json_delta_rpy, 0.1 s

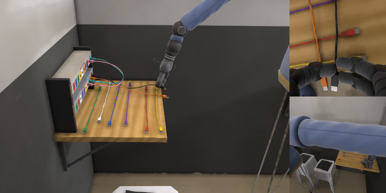R 511 -787 894, 31 6 -95, -24 -96 -14, 1, tips 0 -15 157, 15 5 158, -15 12 160. Base. Camera 593 594 1557, 0 -88 -47, -100 -1 1

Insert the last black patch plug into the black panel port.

{"arm": {"position": {"x": 9.2, "y": 3.8, "z": 15.5}, "rotation": {"roll": 0.1, "pitch": 1.1, "yaw": -5.1}}}
